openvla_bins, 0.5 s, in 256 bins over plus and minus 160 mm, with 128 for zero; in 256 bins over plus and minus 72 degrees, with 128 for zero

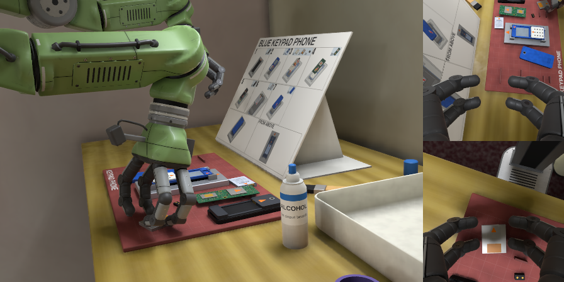R -95 122 667, -18 98 2, -61 -13 78, 42, tips 18 -29 131, 18 29 131, -18 29 130, -18 -29 130. L -27 -103 1034, 26 92 -30, -93 15 -33, 38, tips 18 27 130, 18 -27 131, -18 -27 130, -18 27 130. Camera 275, -8 -97 -22

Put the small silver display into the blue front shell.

126 128 126 127 128 129 67 128 132 128 128 124 128 128 124 129 128 132 129 128 128 128 128 128 128 77 128 128 128 128 128 128 128 128 128 128 128 128
